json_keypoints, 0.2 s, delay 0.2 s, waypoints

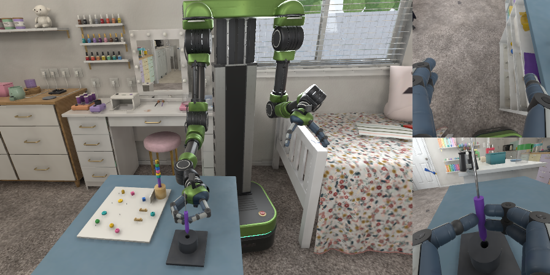R 761 -352 828, 93 -34 -11, -34 -94 1, 6, tips 0 -12 128, 12 12 130, -12 11 130. L 509 141 919, 75 -13 -64, -18 -98 0, 126, tips 0 75 145, 12 -74 147, -12 -74 147. Camera 1308 -350 1333, -91 11 -40, 13 99 -3
{"right": {"points": [648.9, -310.9, 841.1, 765.5, -339.6, 828.4, 756.4, -364.4, 828.5], "thumb": [0.0, -12.1, 128.1], "index": [11.5, 11.6, 130.2], "middle": [-11.5, 11.2, 129.9]}, "left": {"points": [418.7, 157.2, 996.3, 496.4, 69.2, 919.2, 522.1, 213.0, 919.2], "thumb": [0.0, 75.2, 145.4], "index": [11.5, -74.1, 146.5], "middle": [-11.5, -74.1, 146.5]}}

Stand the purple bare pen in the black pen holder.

{"right": {"points": [649.0, -310.9, 833.3, 764.4, -342.6, 820.4, 757.6, -361.4, 820.5], "thumb": [0.0, -7.2, 125.8], "index": [11.5, 7.7, 127.9], "middle": [-11.5, 8.1, 128.2]}, "left": {"points": [418.2, 156.9, 995.0, 496.2, 68.9, 918.1, 521.9, 212.7, 918.5]}}
